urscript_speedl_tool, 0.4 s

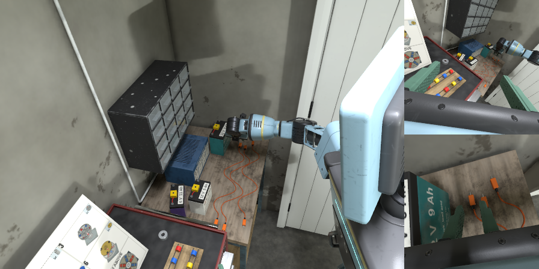R 114 989 1076, 18 84 51, 94 0 -33, 29. L -70 663 248, -18 28 94, 97 -12 22, 110. Base. Camera 1077, -6 66 75, 100 9 0

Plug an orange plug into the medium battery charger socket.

speedl(in_tool([-0.036, -0.001, 0.077, 0.01, -0.02, -0.01]), a=5) # right
rq_move(188) # right
speedl(in_tool([0.000, 0.000, 0.000, 0.00, 0.00, 0.00]), a=5) # left
rq_move(0) # left
set_base([0.000, 0.000, 0.000])
